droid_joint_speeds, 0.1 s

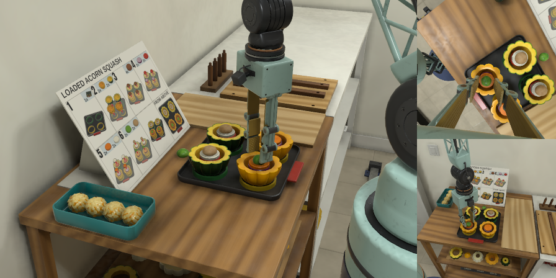R joints 66 34 141 0 5 -90, 227 -448 104, 0 0 -100, 40 -92 0, 48. Torso joints 228. Base. Camera 424 618 713, -6 -88 -48, -100 7 0

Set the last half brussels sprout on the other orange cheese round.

[-0.05, -0.30, -0.16, 0.00, 0.44, 0.23, 0.73, 0.000, 0.000, 0.000, 0.00]
